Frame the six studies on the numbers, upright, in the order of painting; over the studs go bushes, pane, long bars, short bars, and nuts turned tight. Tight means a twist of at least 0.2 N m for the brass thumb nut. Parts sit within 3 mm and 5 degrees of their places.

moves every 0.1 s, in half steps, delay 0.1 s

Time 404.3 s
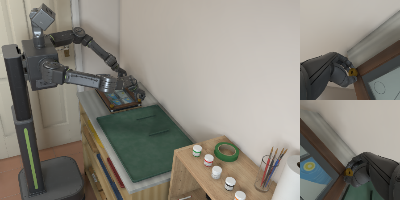C531 R496773703499600499590501543017t512525604i520554605m504555604r492533550l483533545e452701625 L460772772498600500409498458016t513475604i520445605m505447604r492467549l482467544e376690780

R499498497501602498500t503517494i498490497l500501499e496510571 L497498497499600497500t501488496i499507498m500504498
R499498497501594498500t503516494i499492497m500493497 L499498497499592497500t500494498i499505498m500502499l500499499e482530513
R497498497498590499500t503516495m499493498r500501499e491492584 L500498496499590497500t500496499i500504499m500502500r500499499e476568512
R497498497498590499500t503515495m499494498l500501499e488484592 L499498497499590497500t500493498i499507498m500504499l500499500e474600505
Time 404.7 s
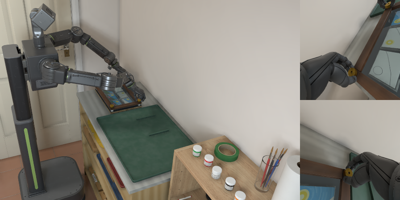C531 R496773703500600501600500491018t512524604i520554605m505555604r491534548l482534544e451703636 L461772772498600500400498509019t512476604i520444605m505445605r491465547l482466543e372693783

R495498496498590499500t503522491i498489496m500491496r500501499e483476601 L497498497499592497500t502483494i499510497m500507497r500499501
R498498495498592499500t504526489i497486495m500488495r500501499e474478606 L496498499499594497500t503472489i498515495m500512495r500499501
R498496495500584500500t504529487i497484494m500487494r500501499l500501500e471480603 L495498496499586497500t503471488i498516495m500512495r500499500
R498496495500558500500t503529487m499486494 L496498494499562497500t503472488i497516494m500513495
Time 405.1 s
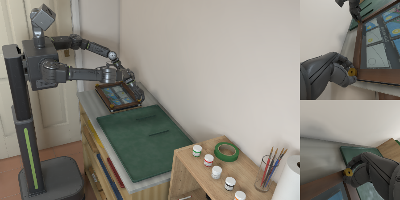C531 R496773703500600500584500445017t514525604i520554605m506555604r492536547l482535543e448699651 L461772772499600500416499555016t513474604i520444605m505446604r492464548l482465543e372706781

Rm499487494 Lt503475489m499512495
Rm499488495 Lt503479492i498512496m499510496l500500499
Rt502527488i498486495m499489495 Lt502483494i499510497m499508497
Rt502525490i498487496m500490496 Lt502485495i500509498m500506498r500500499
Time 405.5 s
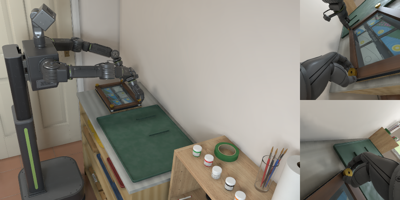C531 R496773703500600500575500434017t514525604i520554605m505554604r492536547l482535543e446698655 L461772772500600500425500566017t512475604i519444605m504446605r492464548l482465543e374708779

Rt501521493i499489497m500492497 L495498496t502488496i499507498m500505498
R497496497500488500500t500509498i499495499m500496499 L497498497502488501500t501495499i500503499m500502499
R499496497500470500500t500499500i500500499m499500500 L498498495502470501500t500501500i499500500m500500499r500500501
R501496498500444500500i499501500m500501500 L499496497502444501500i500499500m500499500
